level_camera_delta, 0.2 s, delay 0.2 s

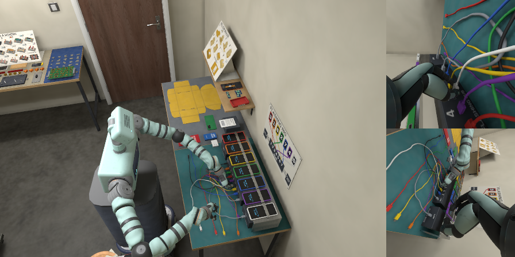R 78 1411 648, 56 82 -11, 19 0 98, 11, tips 15 23 91, 14 56 92, 6 37 63. L 182 1587 922, 57 81 11, -19 0 98, 5, tips 13 -28 104, 14 -51 106, 6 -38 53. Base. Camera 1635, -3 75 67, 100 3 0

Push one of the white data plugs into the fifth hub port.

R500500500500500500499t500500500i500499500m500500500 L504501504497500496495t502490497i501509497m500500500 B500500500
